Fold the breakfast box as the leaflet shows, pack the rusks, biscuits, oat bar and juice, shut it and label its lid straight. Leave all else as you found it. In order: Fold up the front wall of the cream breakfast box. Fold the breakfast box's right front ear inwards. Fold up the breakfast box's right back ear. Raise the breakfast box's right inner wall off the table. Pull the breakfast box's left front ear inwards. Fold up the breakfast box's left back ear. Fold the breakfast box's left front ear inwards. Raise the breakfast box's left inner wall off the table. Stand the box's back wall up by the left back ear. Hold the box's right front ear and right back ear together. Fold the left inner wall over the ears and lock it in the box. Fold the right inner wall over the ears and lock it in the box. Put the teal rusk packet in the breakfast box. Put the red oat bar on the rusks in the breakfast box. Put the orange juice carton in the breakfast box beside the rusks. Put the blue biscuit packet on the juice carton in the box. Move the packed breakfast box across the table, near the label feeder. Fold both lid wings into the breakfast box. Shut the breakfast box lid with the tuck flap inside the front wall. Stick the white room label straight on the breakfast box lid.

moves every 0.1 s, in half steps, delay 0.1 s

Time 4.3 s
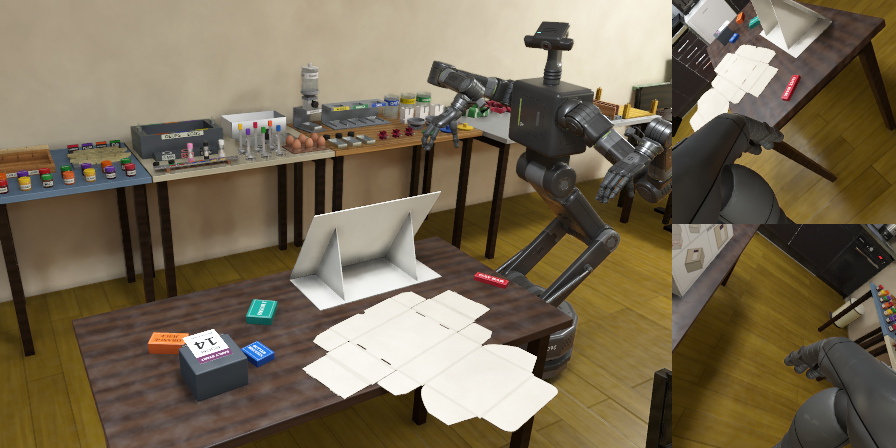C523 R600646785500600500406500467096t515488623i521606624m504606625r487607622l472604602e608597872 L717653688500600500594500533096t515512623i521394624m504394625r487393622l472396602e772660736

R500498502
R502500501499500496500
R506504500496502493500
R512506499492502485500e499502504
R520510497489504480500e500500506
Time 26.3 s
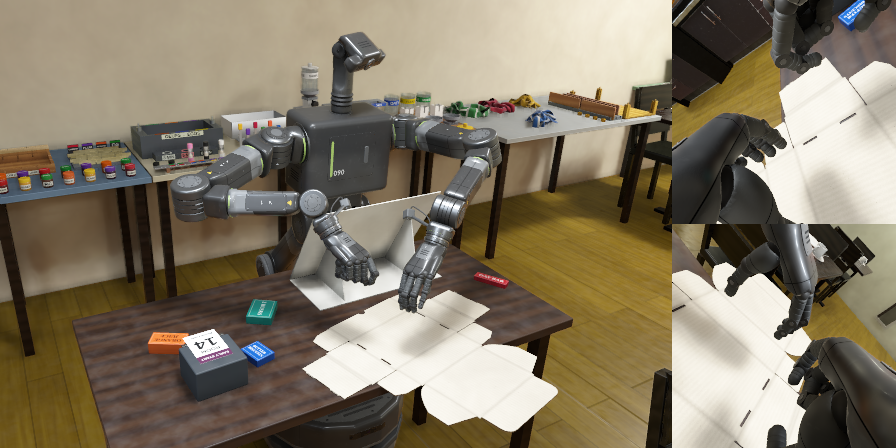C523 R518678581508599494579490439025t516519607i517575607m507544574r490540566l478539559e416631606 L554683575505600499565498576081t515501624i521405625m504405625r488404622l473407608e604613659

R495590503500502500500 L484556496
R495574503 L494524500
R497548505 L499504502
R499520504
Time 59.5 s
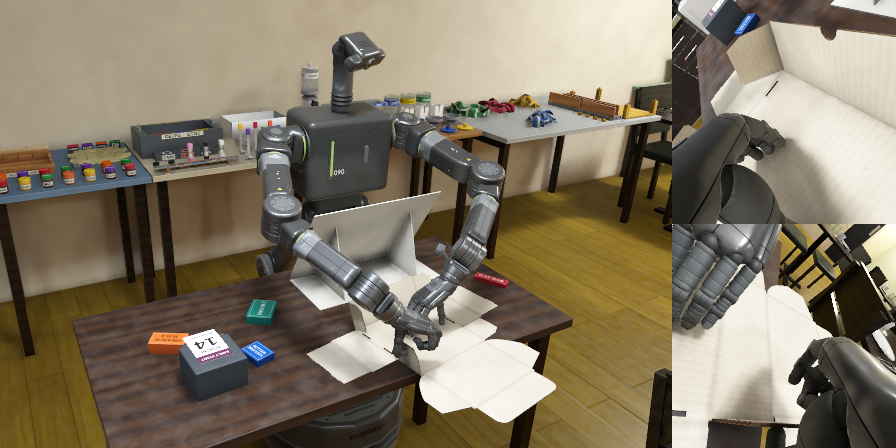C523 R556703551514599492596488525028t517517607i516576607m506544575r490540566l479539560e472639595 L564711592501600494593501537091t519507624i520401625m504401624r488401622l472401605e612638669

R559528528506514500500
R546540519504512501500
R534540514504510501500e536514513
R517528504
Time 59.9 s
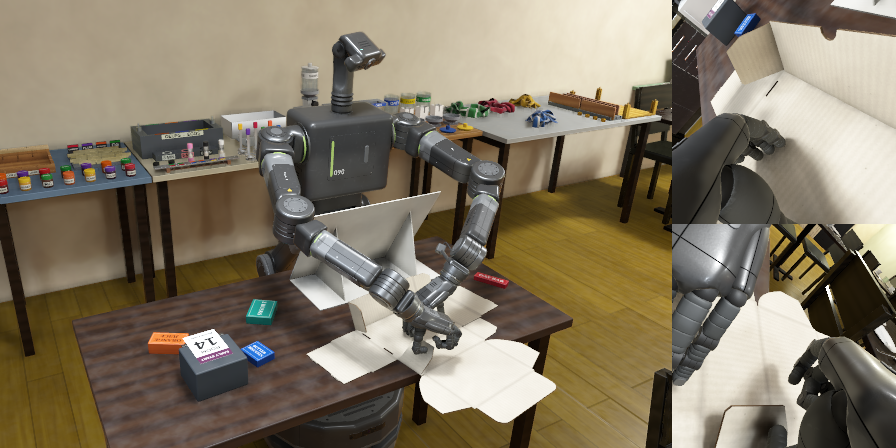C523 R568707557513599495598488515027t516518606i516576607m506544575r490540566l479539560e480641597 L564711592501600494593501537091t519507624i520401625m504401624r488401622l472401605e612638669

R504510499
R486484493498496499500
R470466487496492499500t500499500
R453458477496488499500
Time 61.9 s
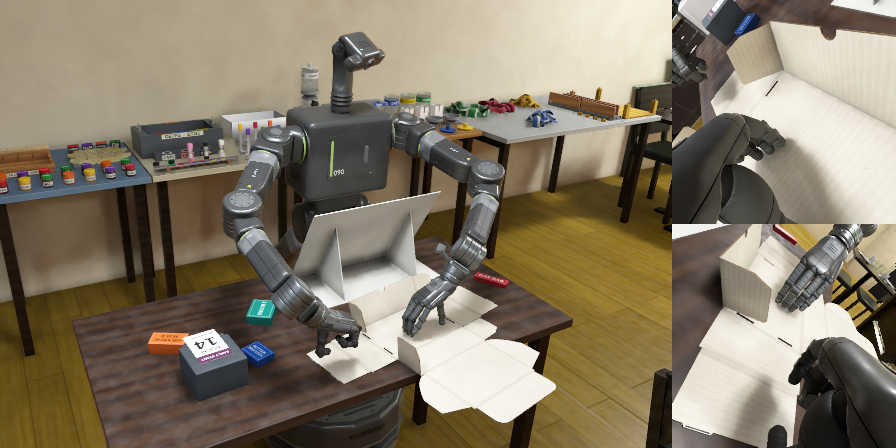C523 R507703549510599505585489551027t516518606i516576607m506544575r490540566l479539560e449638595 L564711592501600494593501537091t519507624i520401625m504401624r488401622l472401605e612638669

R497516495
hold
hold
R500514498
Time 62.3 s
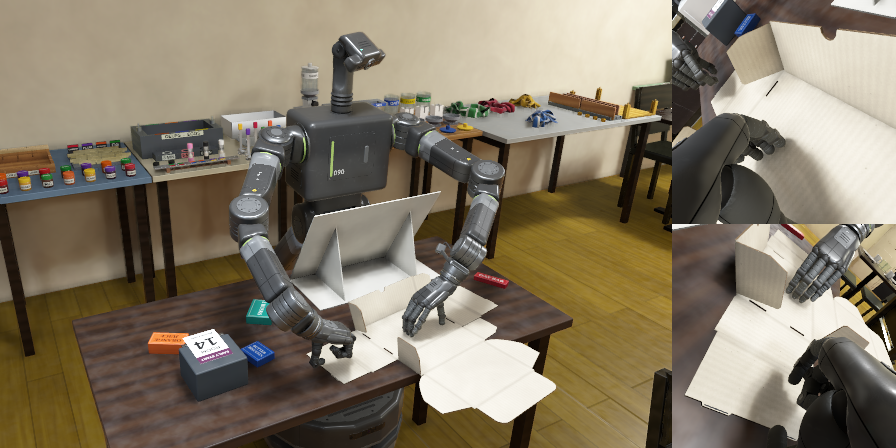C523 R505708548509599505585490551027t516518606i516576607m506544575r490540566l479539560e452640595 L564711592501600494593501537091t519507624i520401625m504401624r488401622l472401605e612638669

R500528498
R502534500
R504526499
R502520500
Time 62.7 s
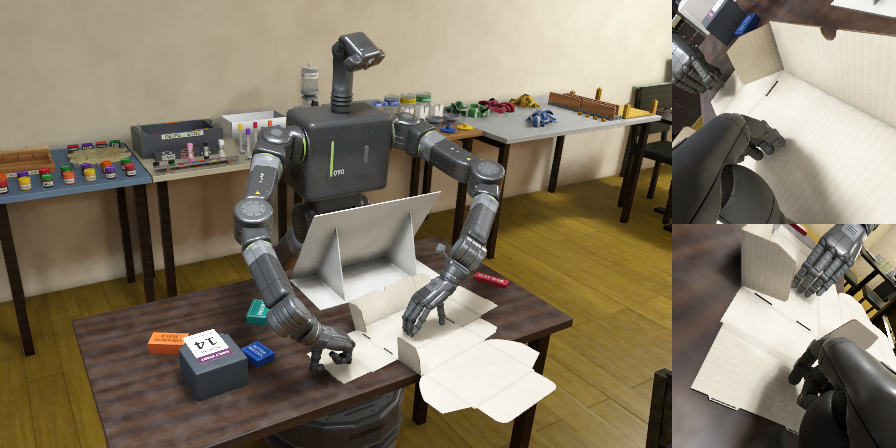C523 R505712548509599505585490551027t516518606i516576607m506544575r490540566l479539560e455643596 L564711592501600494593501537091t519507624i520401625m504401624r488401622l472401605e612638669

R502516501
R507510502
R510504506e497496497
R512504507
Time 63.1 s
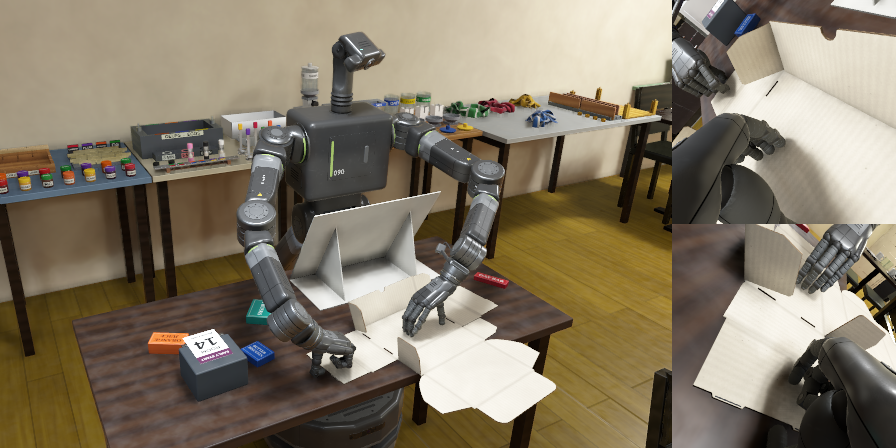C523 R506715548509599505585490551027t516518606i516576607m506544575r490540566l479539560e456644596 L564711592501600494593501537091t519507624i520401625m504401624r488401622l472401605e612638669

R512502507
R513502509t501500500
R511502510
R510504508
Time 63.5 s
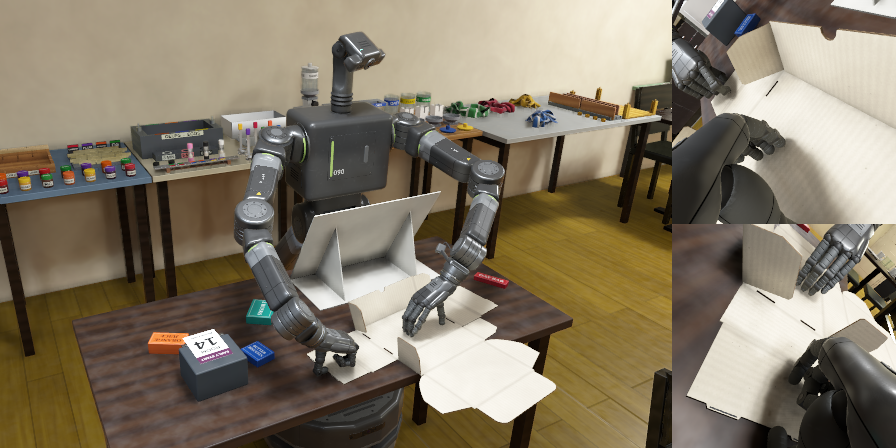C523 R507715550508600505585490551028t515517607i516576607m506544575r490540566l479539560e455643596 L564711592501600494593501537091t519507624i520402625m504401624r488401622l472401605e612638669

R510504506
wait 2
R512492507503498497500t502503499
R515478511
R520458515504500493500t503504499
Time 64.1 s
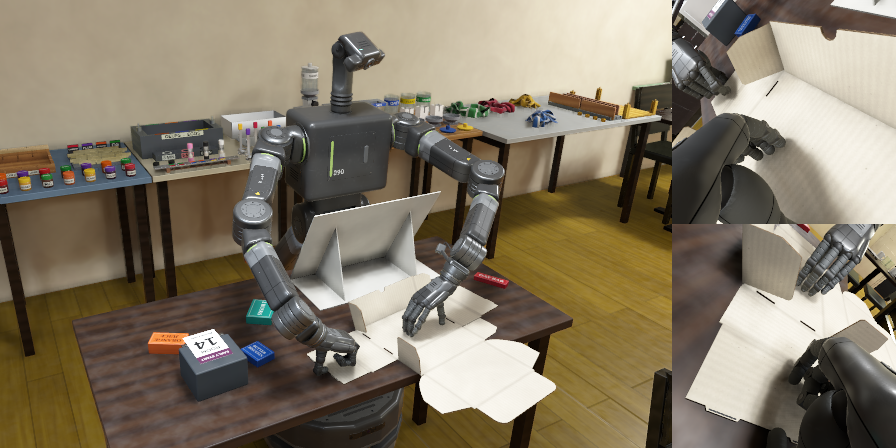C523 R508714550509600505585490551029t515516607i516576607m506544575r490540566l479539560e454643596 L564711592501600494593501537091t519508624i520402625m504402624r488401622l472401605e612638669

R528444520506500492500
R537440526t503506497
R540444529e476472496
R523468517503500497500t501508496
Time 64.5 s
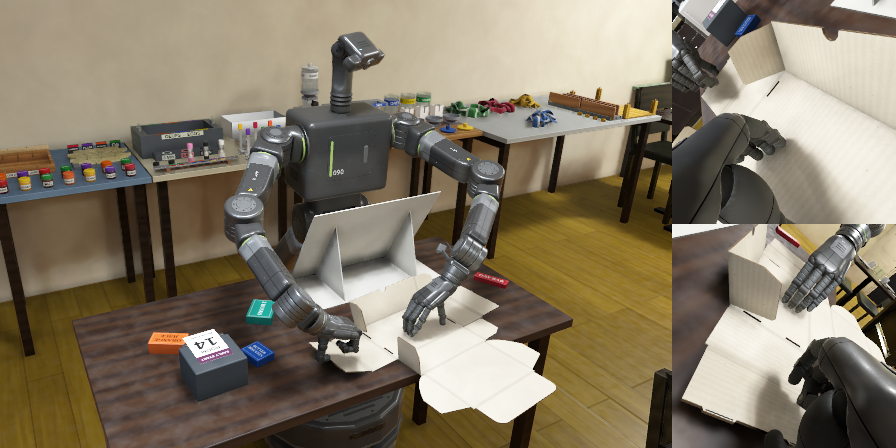C523 R510705552512599507585486551031t517514608i516576607m506544575r490540566l479539560e449639595 L564711592501600494593502536091t518508624i521403626m504403625r488401622l472401605e613638669

R499494496
R473522476502500500500t500504498
R463532466t499501499
R465536468499500502500t499497501
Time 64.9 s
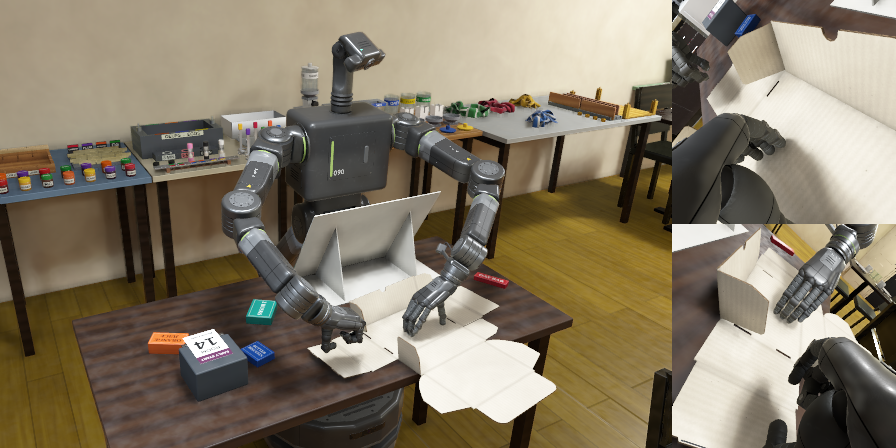C523 R511702552513599508584485551023t518522605i516576607m506544575r490540566l479539560e448638595 L564711592501600494593501537091t518508624i520402625m504402624r488401622l472401605e612638669

R478536477t499496502
R491524488499500502500t499496502
R497512497499500502500
hold
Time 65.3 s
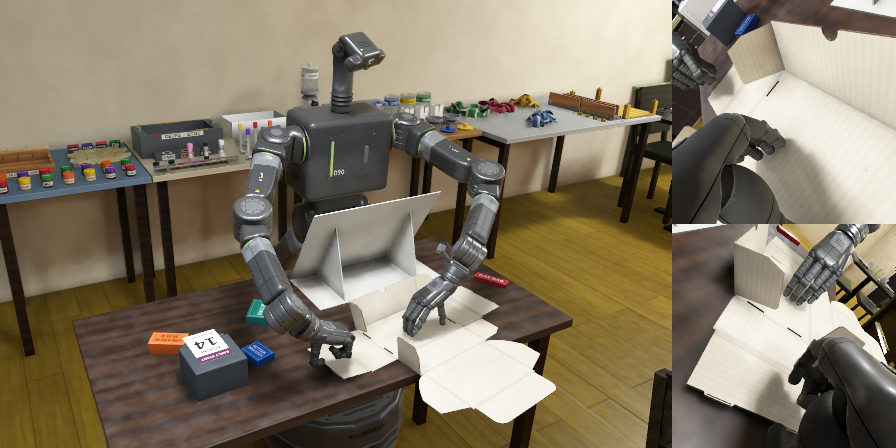C523 R505708547512599507585486551026t517518606i516576607m506544575r490540566l479539560e455641595 L564711592501600494593501537091t518508624i521402625m504402624r488401622l472401605e612638669

hold
hold
R500510502
R501520504499502502500
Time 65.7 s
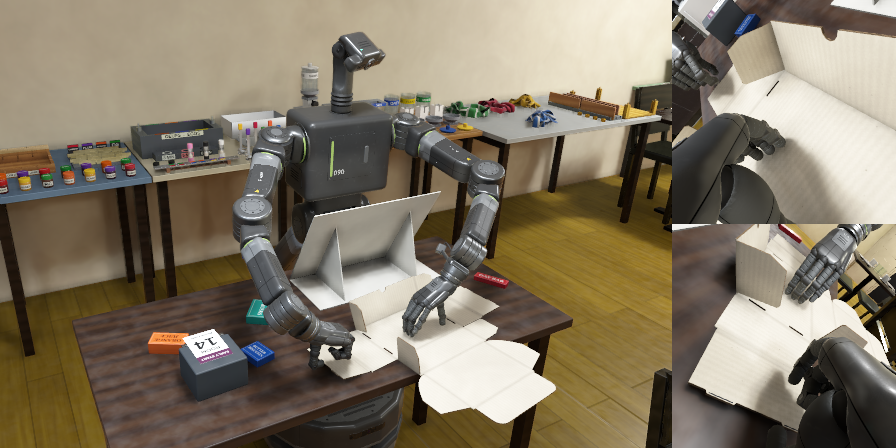C523 R505708547511599507585487551027t516517607i516576607m506544575r490540566l479539560e454641595 L564711592501600494593501537091t518508624i520402625m504402624r488401622l472401605e612638669

R501530504499502504500
R505528503497502505500
R515520511
R523506517500500500500
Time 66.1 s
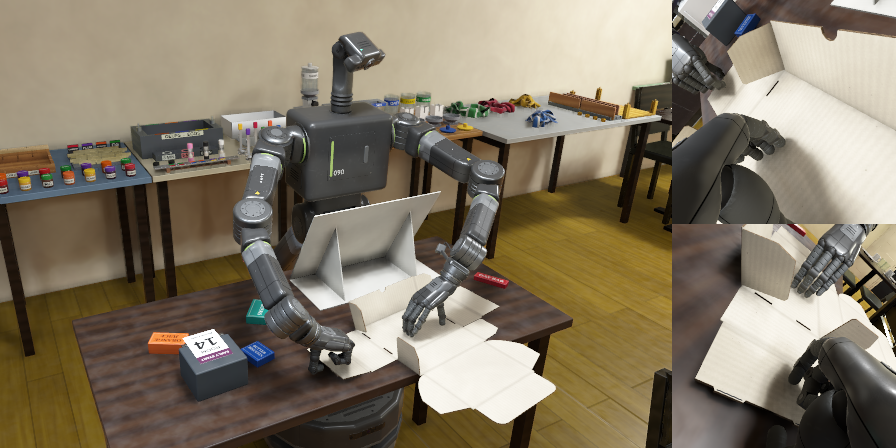C523 R505713548509599506586489551027t516517607i516576607m506544575r490540566l479539560e454643596 L564711592501600494593501537091t518508624i520401625m504402624r488401622l472401605e612638669

R528484520503500495500e481490499
R527462518504500493500e477480498
R525438516504500493500e468470496
R523424517
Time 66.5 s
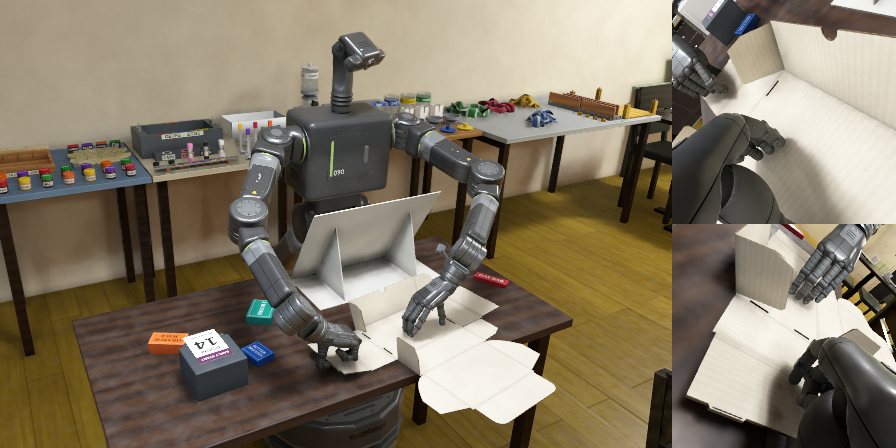C523 R510711552511599507585487551028t516517607i516576607m506544575r490540566l479539560e451642596 L564711592501600494593501537091t518507624i520401625m504401624r488401622l472401605e612638669

R530420521500500500500
R538424527t500501499
R544430534499500504500
R549436537497500505500
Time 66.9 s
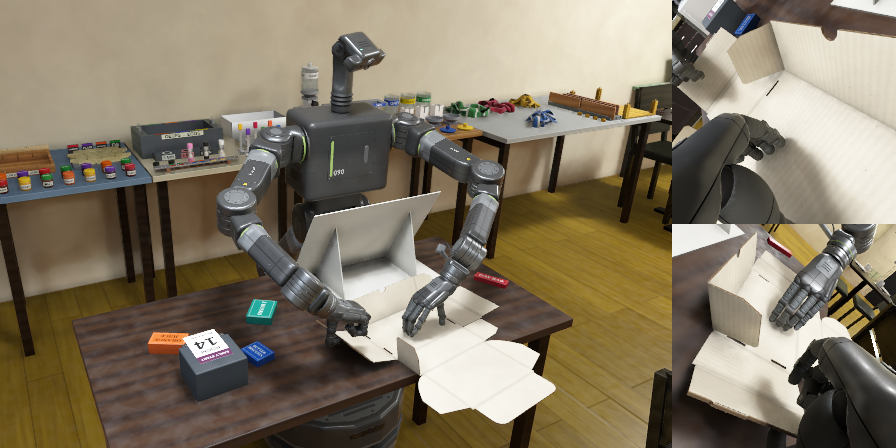C523 R515696556512599507585486551028t516517607i516576607m506544575r490540566l479539560e444635595 L564711592501600494593501537091t518507624i520401625m504401624r488401622l472401605e612638669

R556444541496500509500e502460493
R561450544494500510500
R566464549495500512500
R569478553494500510500
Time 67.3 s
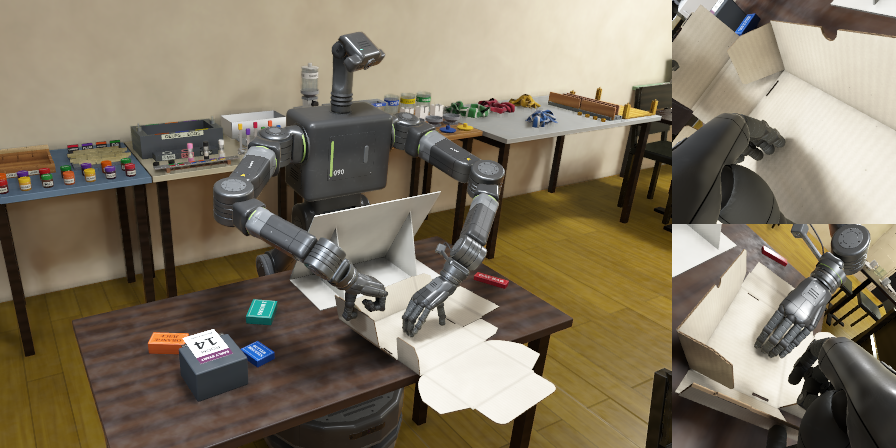C523 R525685564507600504586492551027t516518606i516576607m506544575r490540566l479539560e444628594 L564711592501600494593501537091t517507624i520401625m504401624r488401622l472401605e612638669

R570492556496500507500
R566504556e532492494
R555522554503498495500e522510498
R545532548507496488500t500499500e515524500
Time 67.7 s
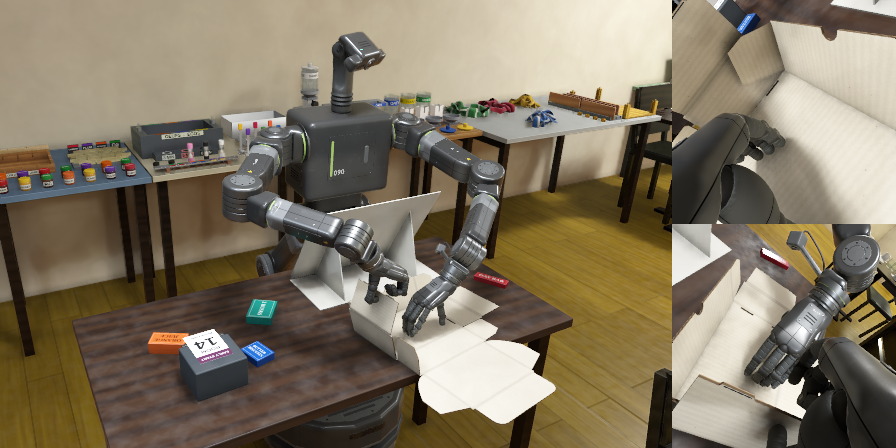C523 R538682575502600501586498551027t516518606i516576607m506544575r490540566l479539560e450625593 L564711592501600494593501537091t517507624i520401625m504401624r488401622l472401605e612638669

R539536546512496482500
R532530537513498484500m500500499
R510508514506500492500
R482486488499498502500
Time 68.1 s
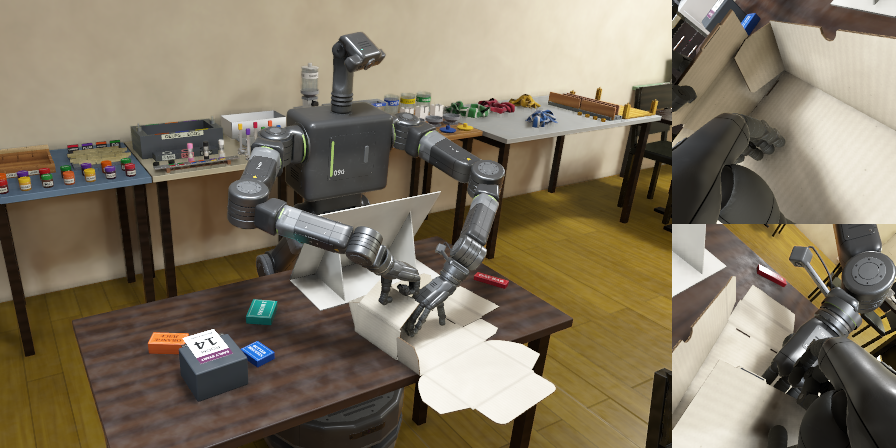C523 R546687584511599507584487552027t515518606i516576607m506544575r490541566l479539560e452630593 L564711592502600494593501537091t517507624i520401625m504401624r488401622l472401605e612638669

R454466466494498510500
R441458455493498512500
R433452449493500512500e466458503
R436454450492500510500m500499501
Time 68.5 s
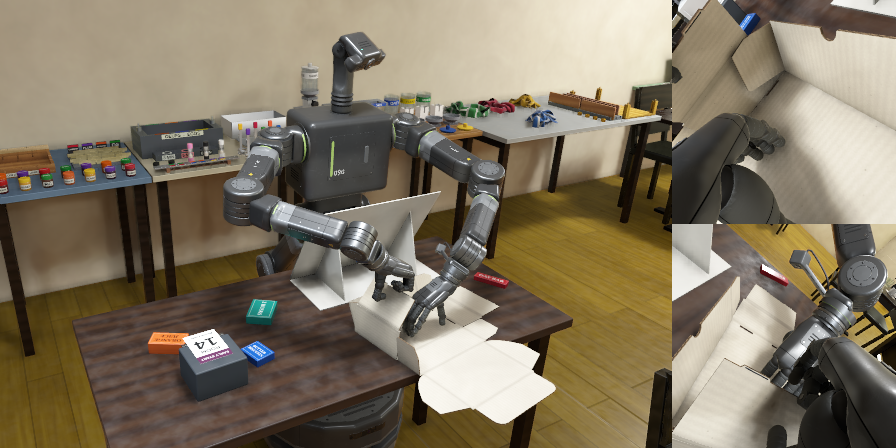C523 R539682580507600504584492553028t516517606i516576607m506544574r490541566l479539560e449627593 L564711592502600494593501537091t517507624i520401625m504401624r488401622l472401605e612638669

R445460456494500510500
R458472465
R478482479
R492494492
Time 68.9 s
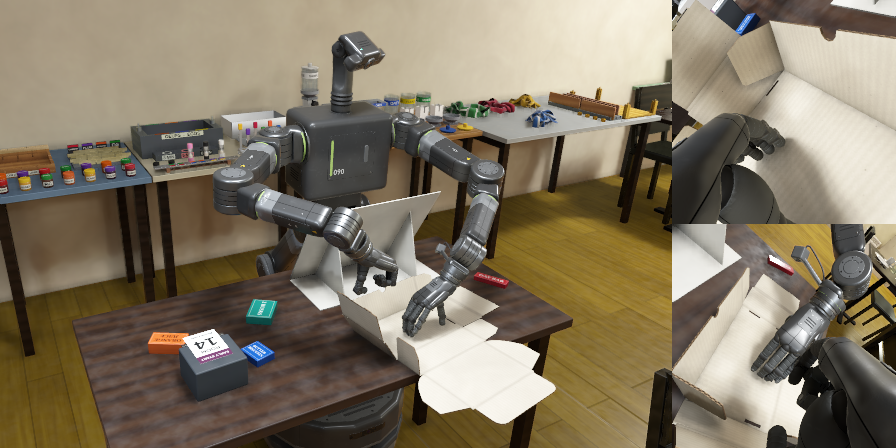C523 R528674571501600500584499554027t516517606i516576607m506543575r490541566l479539560e444621593 L564711592502600494593501537091t517507624i520401625m504401624r488401622l472401605e612638669

hold
hold
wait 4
Rt500500501i500501502
Rt501496508i500507510m499501511r500500503l500499501
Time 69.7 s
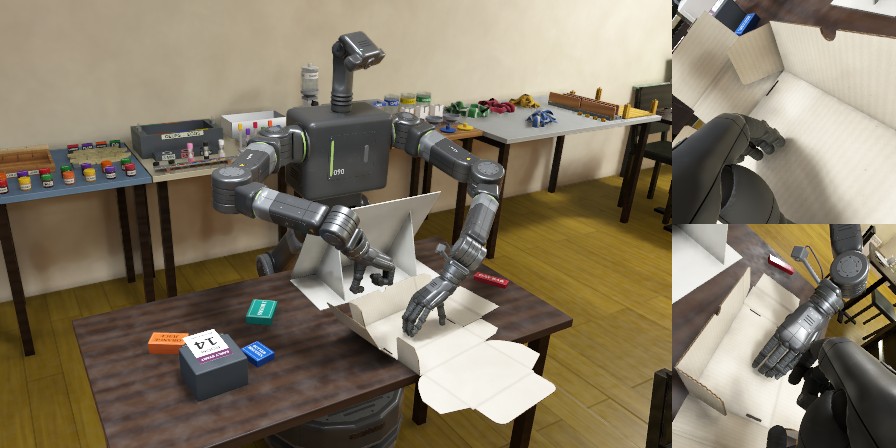C523 R527674571500600500584500554027t516517606i516576607m506543575r490541566l479539560e443621594 L564711592502600494593501537091t517507624i520401625m504401624r488401622l472401605e612637669

Rt502487515i501518516m498512532r500501525l501497513
Rt499476515i503523513m498542546r497527551l499508537
Rt499476508i504517506m499554537r496559549l495541546
Rt499485502i504507502m500544516r497558528l491562528
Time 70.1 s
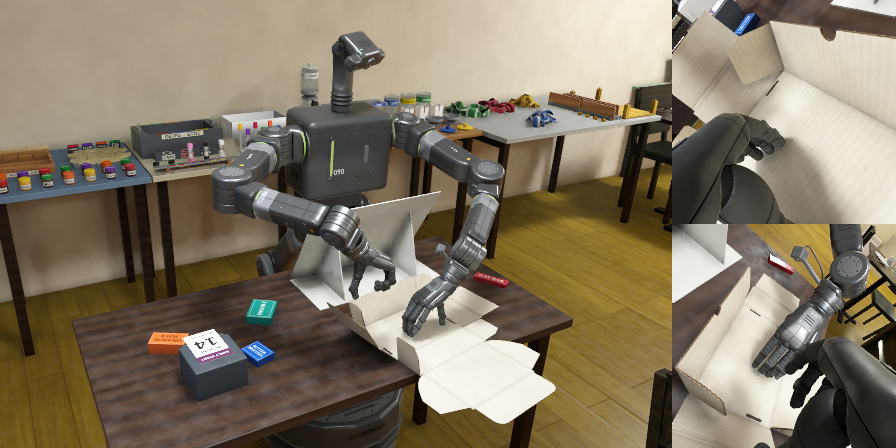C523 R527674571500600500584500554070t517498624i518599624m504568618r488552608l479540589e443621594 L564711592502600494593501537091t517507624i520401625m504401624r488401622l472401605e612638669

Rt499495499i502503500m500523501r501533506l494550505
Rt499498499i501503499m500512499r502515498l499524495
Rr501509498l501509496
Rl500505497
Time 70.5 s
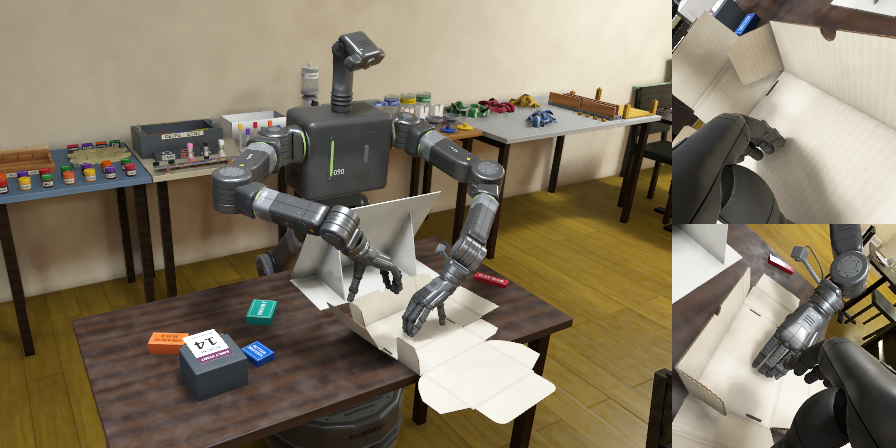C523 R527674571500600500584500554096t515489623i520602626m504604625r488602623l472599605e443621594 L564711592502600494593501537091t517507624i520401625m504401624r488401622l472401605e612637669

Rt500499500l500505498
R502502500t500504501i501502499m500498500r500499500l499503499
R515514502498500500500t500507502i500498500m500495500r500495500l500499501 L504522509m500500501r500499500
R531532509495498497500i500498500m500495500l500497502 L504504509t498499500i501499500m500498501r500498500l500499499
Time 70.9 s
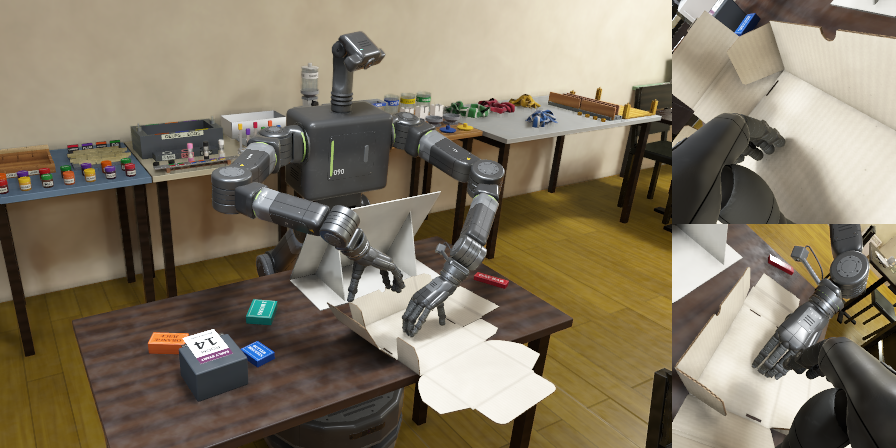C523 R527674571500600500584500554096t515490624i521600626m504605625r488606622l472605602e443621594 L564711592502600494593501537091t517507624i520401625m503401624r488401622l472401605e612637669

R545546515495498495500i500500499m500495500r500495500l500496502 L504482509505498495500t498501500i501498500m501497501r500496500l500498499
R546546519495498495500i500503498r500497500l500497502 L502458510503492497500t498503500l500497499
R534532518495498497500e522510497 L502432510500480498500i500498500e525442510
R515514511i501507498 L502420514500472500500i500499500e531428517
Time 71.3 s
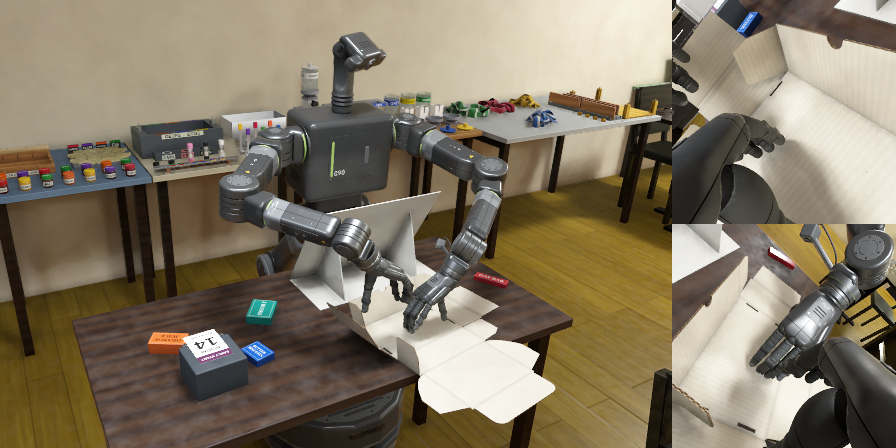C523 R535682572503600497584499555087t515495625i520595627m504599625r488600622l472600605e447625593 L565706593503600496592499540095t515509624i521398625m504398625r487398622l472399604e614635670

Rt500508501i500505499m500497500 L504418516499466502500e533424523
Rt500500499i500505498m500500501 L504422516499464502500
R500498502t500499499i500502498m500501500 L505428513499466502500
R500498502t500496499i500500499 L503434512500470502500
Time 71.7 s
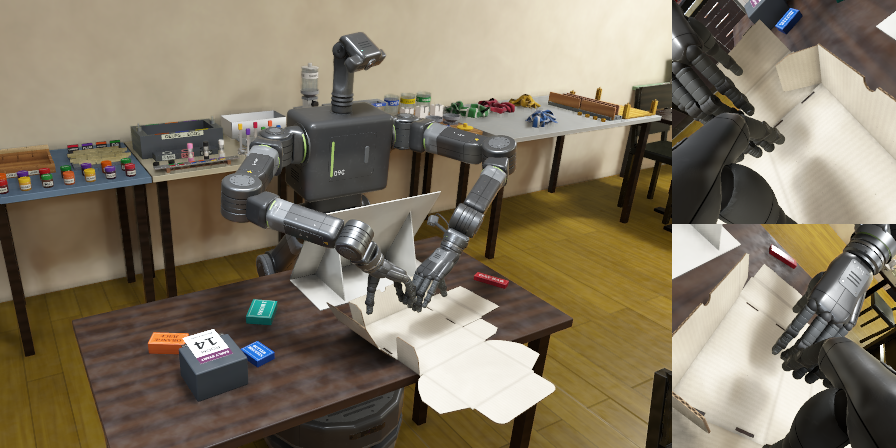C523 R536683573503600496583500555086t515498625i521599626m504598626r488600622l472598606e448625593 L565691596504600495580500560096t515509624i521398625m504398625r487397622l472400605e620620674

L502456510500480502500
hold
L501496504
hold
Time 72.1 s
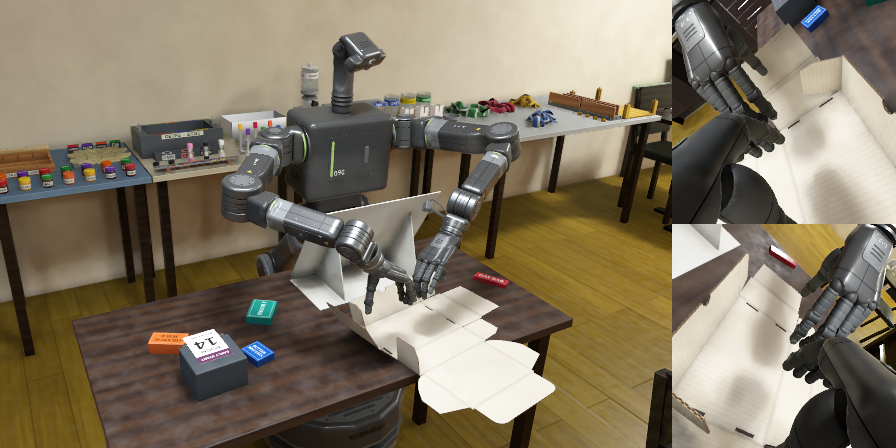C523 R536683573503600496583499555089t515495624i521599625m504599625r488600622l472598606e448625593 L566683597503600496573501568096t515509624i521398625m504398625r487397622l472400605e622611677

hold
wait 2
R499496504
R497496505
R499496504
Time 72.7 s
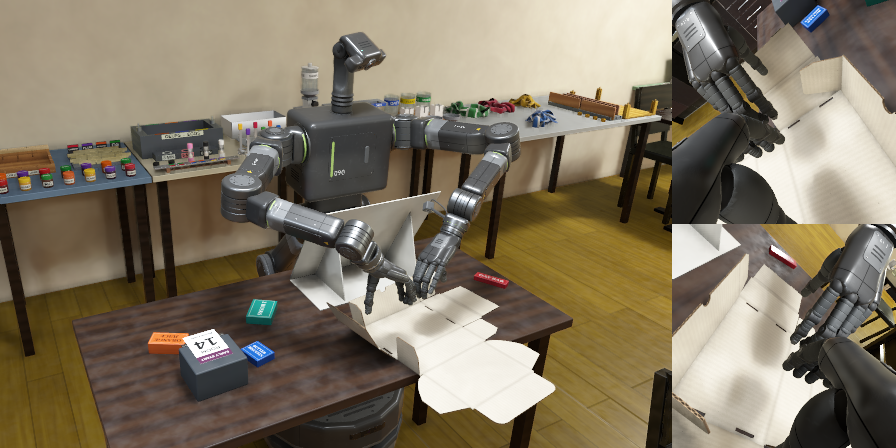C523 R536683573503600496583499555089t515495624i521599625m504599625r488600622l472598606e448625593 L566683597503600496573501568096t515509624i521398625m504398625r487397622l472400605e622611677

hold
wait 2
Li498499500m500512499r500505500
Lt500501499i496498499m500538489r500526497l501513504
Lt500503499i495497499m501553465r501556475l505544499
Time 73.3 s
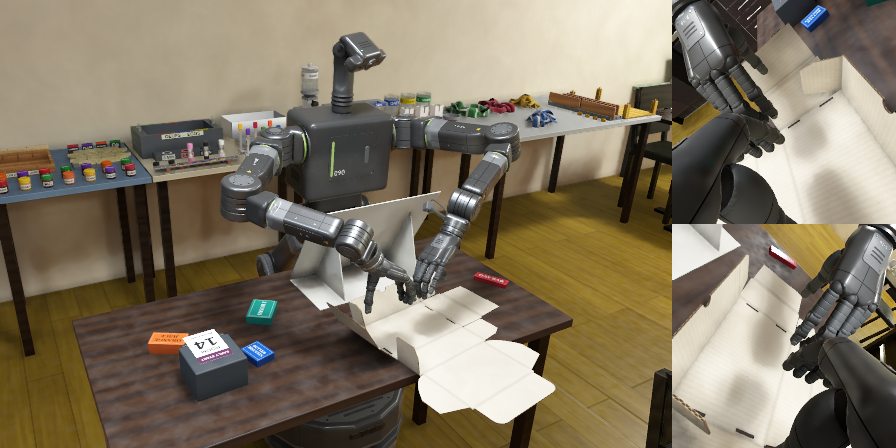C523 R536683574503600496583499555089t515495624i521599625m504599625r488600622l472598606e448625593 L566683597503600496573501568095t515509624i521397625m504401625r487399622l472400605e622611677

Lm502542453r502552454l507559474
Lm502519463r499531454l504542453
Lr500507472l501515458
Lr501501489l500501481
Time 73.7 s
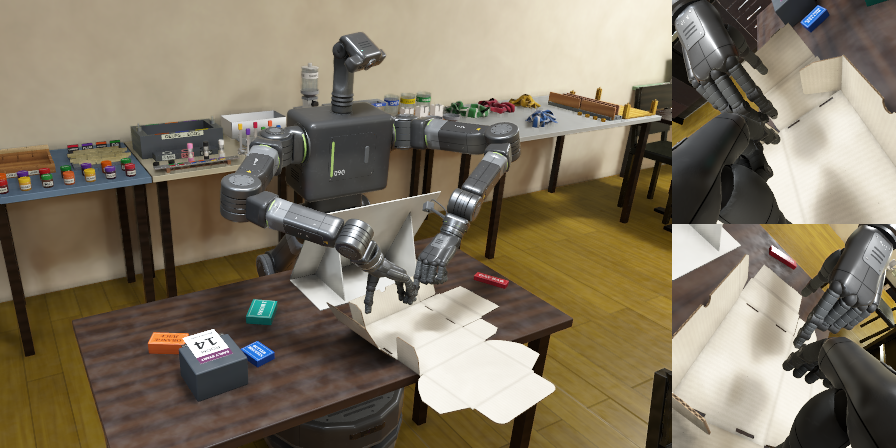C523 R536683574503600496583499555089t515495624i521599625m504599625r488600622l472598606e448625593 L566683597503600496573501568072t515512623i516394624m506456579r489459578l479461581e622611677

Lm500500499r501500495l500499494
Ll500499497
hold
Lt500497501i499504501l501500499
